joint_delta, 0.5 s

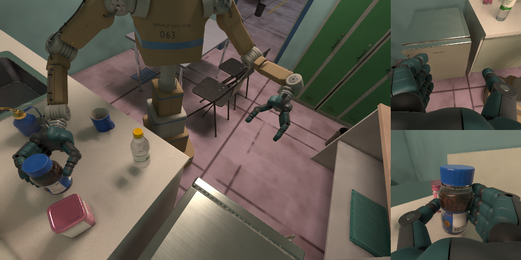R joints -16 50 88 50 14 91, 534 -601 1051, 99 -11 -5, -11 -99 0, 70, tips 0 -49 180, 43 47 184, 14 47 184, -14 47 184, -43 47 184. L joints 21 41 81 87 -75 26, 605 291 1066, 39 -71 -59, -89 -45 -5, 133, tips 0 82 181, 43 -77 184, 14 -77 184, -14 -77 184, -43 -77 184. Torso joints 662. Camera 933 -344 1690, -51 37 -78, 40 90 16

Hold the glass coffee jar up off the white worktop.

R478596667487438564485t500530493i500486498m500485498r500486498l500486498 L640438430470359130463t500482500i500521500m500521500r500521500l500521500
